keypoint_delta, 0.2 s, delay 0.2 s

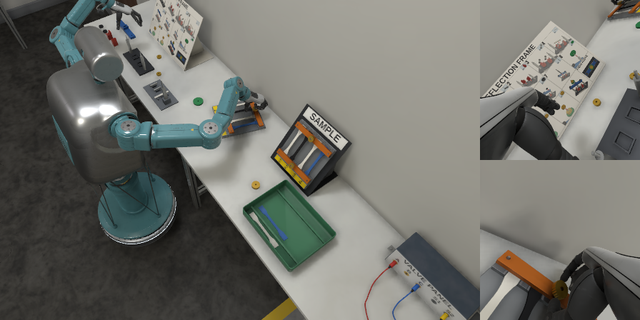R 73 1251 1124, 1 100 -1, 99 -1 15, 19, tips 16 22 107, 17 68 108, 7 44 67. L -588 1110 1596, 0 100 0, -96 0 -28, 96, tips 15 12 123, 21 -106 124, 4 -106 125. Base. Camera 1281, 0 83 56, 100 0 0

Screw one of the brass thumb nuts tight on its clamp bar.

R501500501518499478480500522t501505499i501496500m500500507 L500500500500500500500500500 B500500500
